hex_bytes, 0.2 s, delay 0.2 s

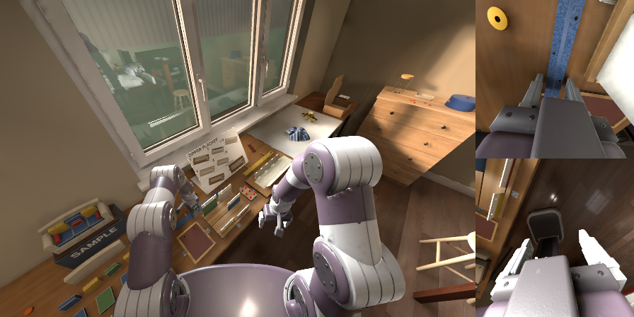R 150 663 291, 0 100 0, 100 0 1, 94. L -263 880 458, -3 100 -3, 72 0 -70, 46. Base. Camera 902, 0 69 72, 100 0 0

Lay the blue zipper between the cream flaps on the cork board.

8008008008008008000007FF7FC803800800800B92800800800
